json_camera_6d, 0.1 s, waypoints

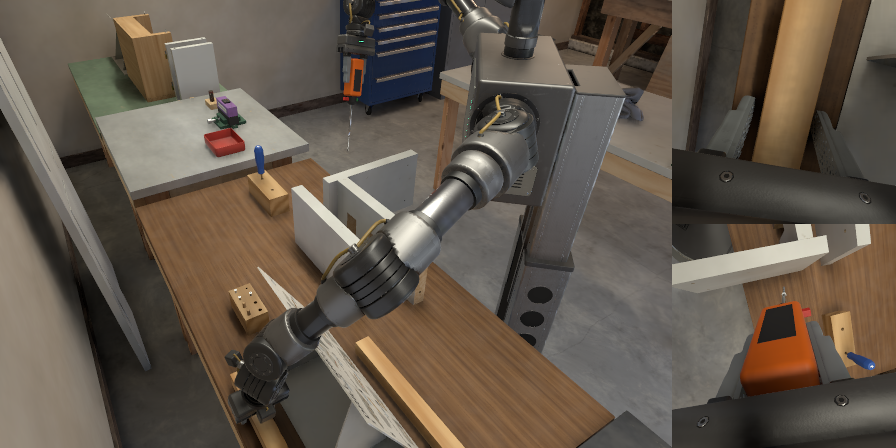R 53 -440 1457, -7 96 25, -82 9 -56, 42. L -168 396 1018, -17 59 79, 86 -31 42, 54. Base. Camera 937, -1 -81 -59
{"right": {"position": [0.053, -0.440, 1.457], "rotation": [0.562, 0.250, -0.789, -0.824, 0.086, -0.560], "gripper": 0.042}, "left": {"position": [-0.168, 0.396, 1.018], "rotation": [-0.487, -0.747, 0.453, 0.856, -0.307, 0.415], "gripper": 0.054}, "base": [0.000, 0.000, 0.000]}

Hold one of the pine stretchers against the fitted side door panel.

{"right": {"position": [0.054, -0.440, 1.456], "rotation": [0.559, 0.248, -0.791, -0.827, 0.091, -0.555], "gripper": 0.032}, "left": {"position": [-0.168, 0.396, 1.018], "rotation": [-0.487, -0.747, 0.453, 0.856, -0.307, 0.415], "gripper": 0.006}, "base": [0.000, 0.000, 0.000]}
